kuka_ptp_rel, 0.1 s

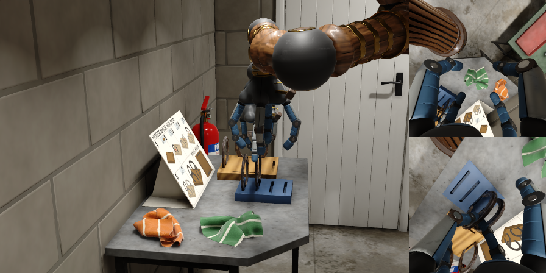R joints 68 65 -102 123 63 -94 58, 531 -271 176, 0 0 -100, 100 -2 0, 2, tips 0 -10 178, 117 0 176, 0 12 178, -117 0 176. L joints 56 83 -92 137 85 -95 -12, 470 190 331, -2 2 -100, 5 100 2, 100, tips 0 60 179, 59 0 179, 0 -60 179, -59 0 179. Torso joints 490. Base. Camera 364 1432 682, 20 -94 -26, -98 -20 -3

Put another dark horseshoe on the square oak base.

R: PTP_REL {A1 0.43, A2 0.77, A3 1.02, A4 0.66, A5 1.22, A6 -0.59, A7 -0.13}
R: GRIP(0.0)
L: PTP_REL {A1 -0.02, A2 0.03, A3 0.05, A4 0.01, A5 0.05, A6 -0.02, A7 0.03}
L: GRIP(100.5)
